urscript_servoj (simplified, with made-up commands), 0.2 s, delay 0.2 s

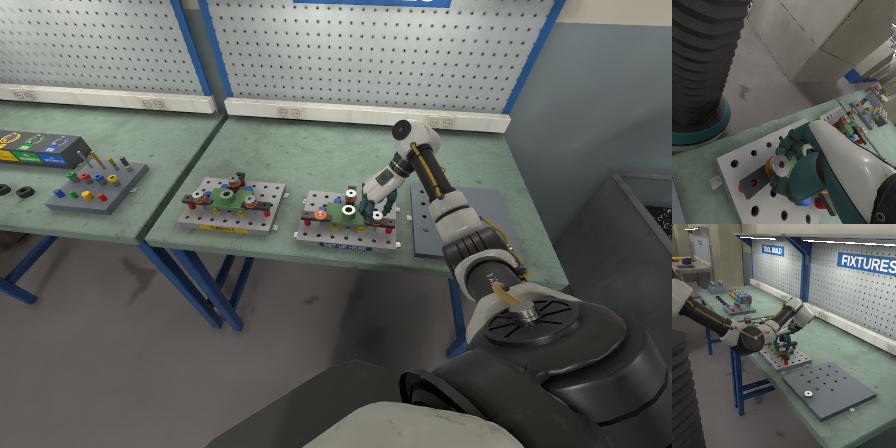R joints 30 38 74 73 -107 -83, 454 -400 949, 0 1 -100, 9 100 1, 27, tips 15 24 125, 24 66 126, 6 66 126, -10 40 66, -22 39 59. Torso joints 437. Base. Head -30 50. Camera 61 -44 1535, 55 -32 -77, -50 -87 0
servoj([0.5236, 0.6643, 1.2957, 1.2732, -1.8594, -1.4516])
rq_move(184)
set_thumb([0.015, 0.024, 0.125])
set_index([0.024, 0.066, 0.126])
set_middle([0.006, 0.066, 0.126])
set_ring([-0.010, 0.040, 0.066])
set_little([-0.022, 0.039, 0.059])
set_torso([0.437])
set_base([0.000, 0.000, 0.0000])
set_head([-0.5223, 0.8714])

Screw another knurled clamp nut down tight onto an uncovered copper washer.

servoj([0.2881, 0.7929, 1.5526, 1.3299, -1.4830, -0.9650])
rq_move(230)
set_thumb([0.017, 0.042, 0.119])
set_index([0.022, 0.059, 0.124])
set_middle([0.006, 0.059, 0.123])
set_ring([-0.010, 0.040, 0.063])
set_little([-0.021, 0.039, 0.057])
set_base([0.000, 0.000, 0.0003])
